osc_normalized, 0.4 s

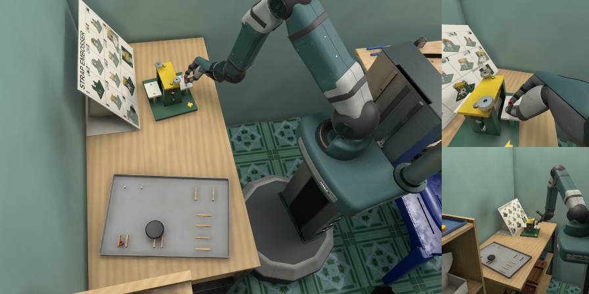R 348 -492 118, 62 -15 -77, -24 -97 0, 1, tips 15 34 124, 16 56 125, 7 45 64. Base. Camera 614 303 1083, -25 -43 -87, -93 37 8

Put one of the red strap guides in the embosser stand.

[0.000, -0.001, -0.118, 0.000, 0.000, 0.000, 1.00, 0.000, 0.000, 0.000, 0.000, 0.000, 0.000, 0.000, 0.000, 0.000, 0.000, 0.000, 0.000]
